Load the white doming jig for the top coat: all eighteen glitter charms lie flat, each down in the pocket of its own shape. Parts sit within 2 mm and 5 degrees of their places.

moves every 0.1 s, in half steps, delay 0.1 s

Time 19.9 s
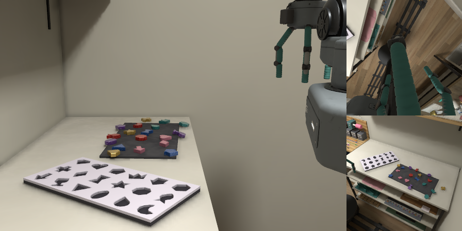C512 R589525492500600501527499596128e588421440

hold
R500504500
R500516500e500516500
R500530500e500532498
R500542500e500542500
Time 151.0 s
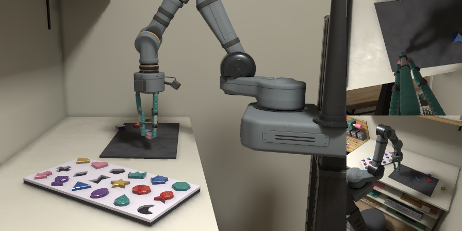C512 R481575542500600501445500583032e520456538

R435498411500524502500
R437500413500524502500
R437502413498524502500
R435504411498524502500
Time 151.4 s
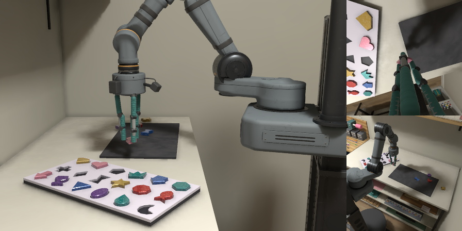C512 R467574523501600501461500592032e510459526

R435504411500524502500
R437504411502524502500
R437506413500524502500
R438510415500522502500
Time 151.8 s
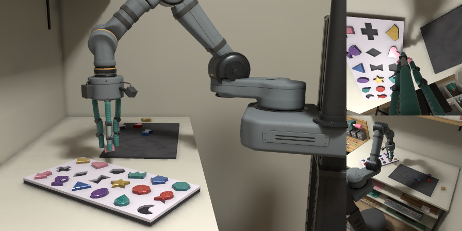C512 R453575504501600500479500598032e499465513

R443512423500522502500
R454510437500520502500
R467510452500516502500
R481516475499510504500
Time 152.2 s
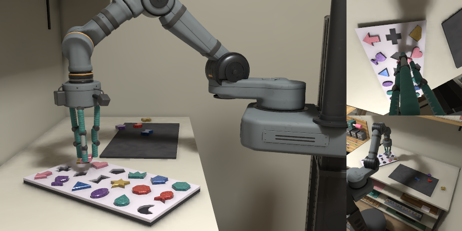C512 R441577487501600500496500600032e490474501

R491520492
R500518500
R502512502
hold
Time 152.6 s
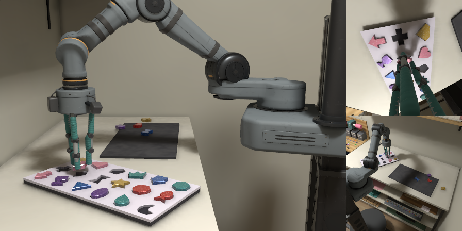C512 R439581484500600500500500600032e487476499

hold
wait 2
R498508500500502500500
R498516500500504502500
R500518500
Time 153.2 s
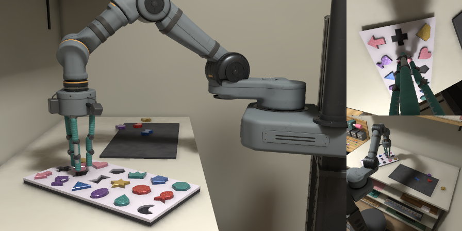C512 R439582484500600500501500600032e487477499

R500516500
R500512500500500500500
R500510500
R500506500
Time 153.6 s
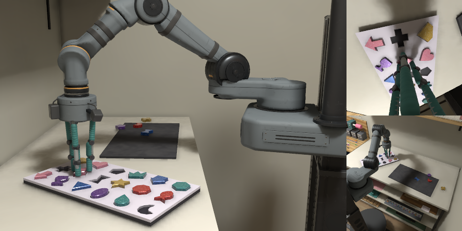C512 R439585484499600500502500600032e486478499

hold
hold
R500502500500500500510
R500502500500500500508
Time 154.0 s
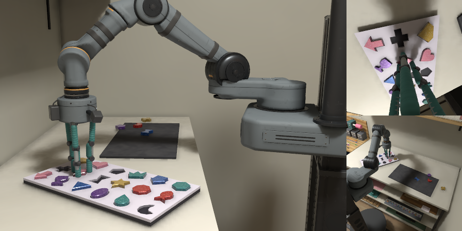C512 R439586484499600500502500600032e486479498

hold
R500502500
hold
hold
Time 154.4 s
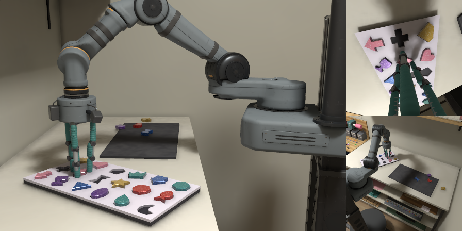C512 R438586484499600500502500600040e486479498

hold
R500486500500500500515
R501470504
R501460523
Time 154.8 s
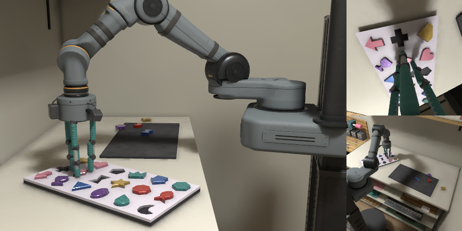C512 R438584484499600500502500600042e486478498

R506460548500502500500
R506466577
R508476596500502498500
R509484604500504498500
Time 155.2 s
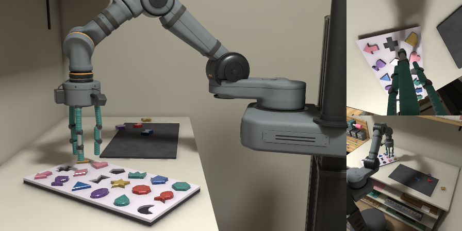C512 R440576496499600500503500600055e490473505

R509490604
R507492604500502500500
R509496604
R509498604500502498500
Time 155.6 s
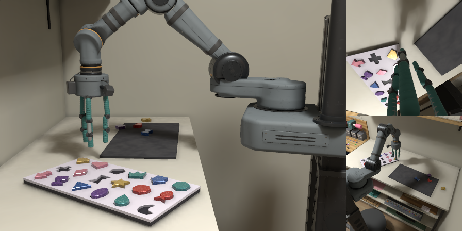C512 R442574519499600500505500600055e493470519

R509498604500504498500
R509500604
R509502604500502500500
R509504604500502500500
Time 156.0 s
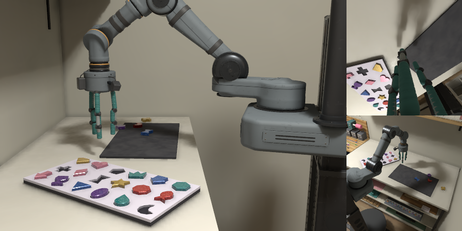C512 R444574541500600500506500600055e495470533

R508504606
R509506604502502500500
R509506602502504500500
R507506593
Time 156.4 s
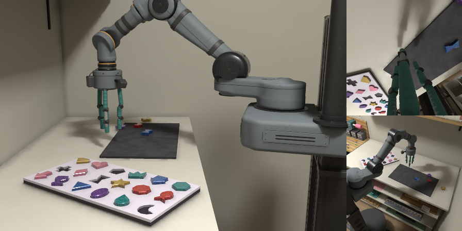C512 R446575564500600500508500600055e496473546

R507506581500502500500
R505506562
R501506543
R500504520
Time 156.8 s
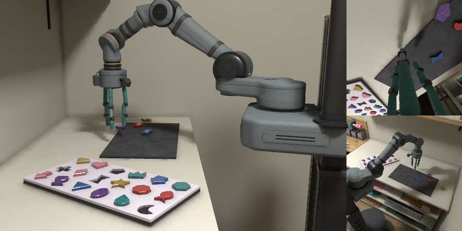C512 R447576580500600499509501600055e496478557

hold
R500500500
hold
R500500500
B503493500
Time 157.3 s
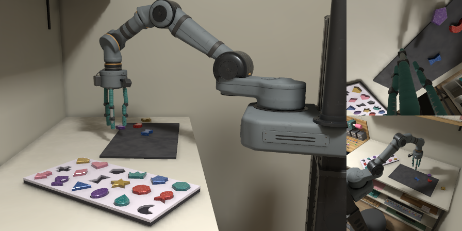C512 R447576582500600500509500600055e496479558

B507479500
B510464500
B514453500
B516447500
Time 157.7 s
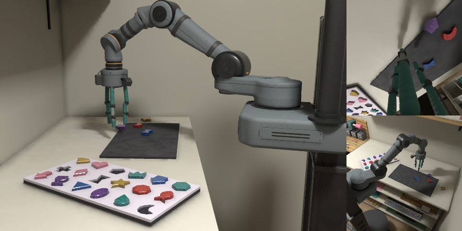C512 R447576593500600500509500600055e496479566

B516445500
B515449500
B513458500
B509470500
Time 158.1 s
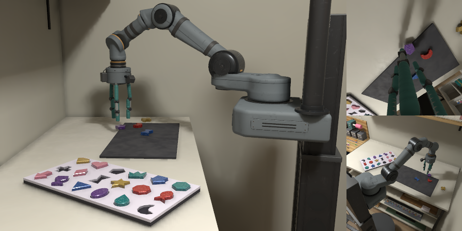C512 R447576617500600500509500600055e496479590

B504485500
hold
hold
hold
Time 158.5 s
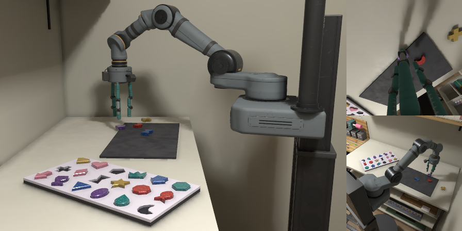C512 R447576623500600500509500600055e496479599

hold
R501500504500502500500
hold
hold
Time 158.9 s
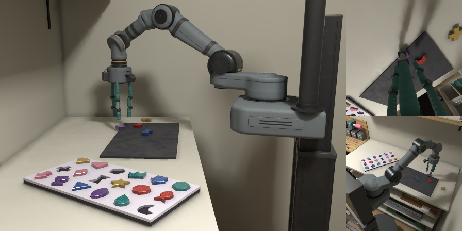C512 R447576623500600500510500599055e496479599

R500502500
R500512500
R500524500
R500522498
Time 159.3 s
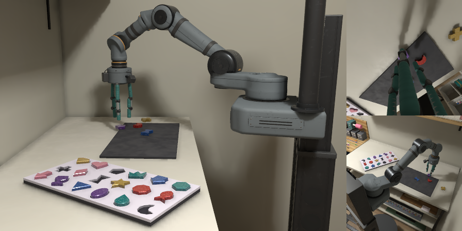C512 R447578623500600500510500600055e495479599

R500512500
R500504500
hold
hold
R498516498500498500500
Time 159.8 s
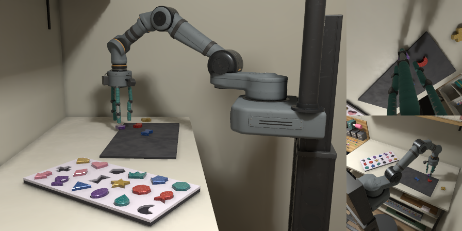C512 R447580623500600500510500599055e495481599

R498530498
R498530498500498500500
R498520500500498500479
R500510500
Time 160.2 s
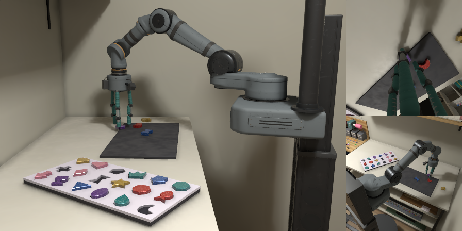C512 R446585622500600500509500600055e493483600

R500504500
hold
hold
hold
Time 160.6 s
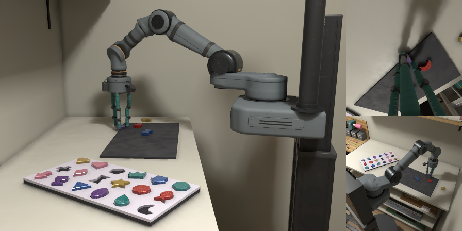C512 R447587622500600500508500600040e493483600

hold
R500500500500500500493
R500500500500500500504
hold
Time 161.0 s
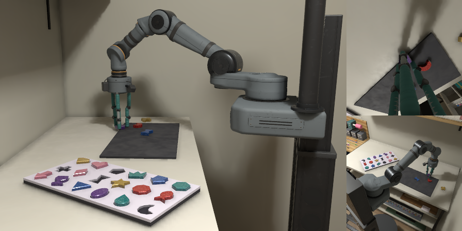C512 R447587622500600500508500600040e493483600

hold
R500484500500500500490
R501468496
R505460475500498500500
R509460447500494500500
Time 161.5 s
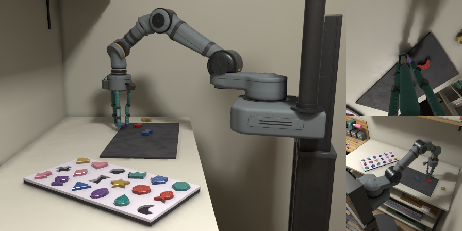C512 R446583622500600500508500600039e494482599

R511466417500492500500
R514474397500492498500
R515482389500492498500
R515488389498492498500
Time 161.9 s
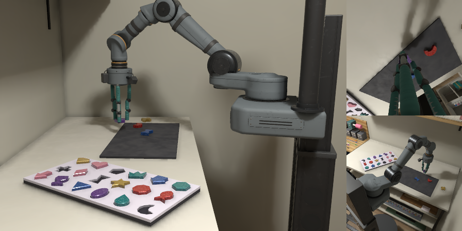C512 R449576606499600500503500600039e497472589

R516492387498492498500
R516494387498492498500
R516496387498492498500
R515498389498492500500
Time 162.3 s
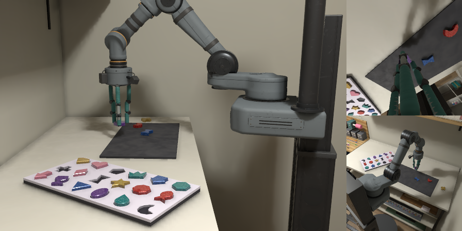C512 R452574581500600500497500600039e500465575

R515498389500492500500
R515500389500492500500
R516500387500492500500
R516502387498492498500
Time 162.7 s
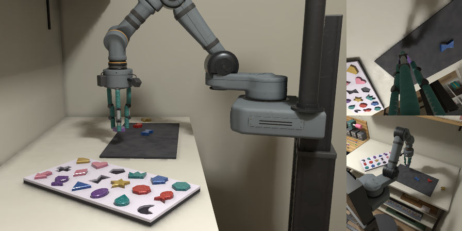C512 R455573557499600500491499600039e501462560

R515502389498492500500
R515502389498492500500
R516502387500492500500
R514504386500492500500
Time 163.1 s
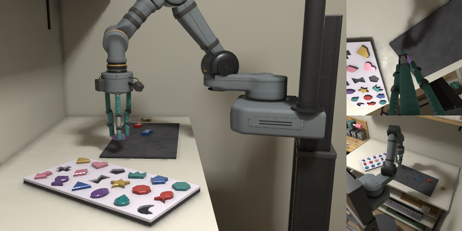C512 R458574533500600500486500599039e502462546

R513506388500492500500
R515506389498492500500
R514508393498490502500
R513508400498492502500
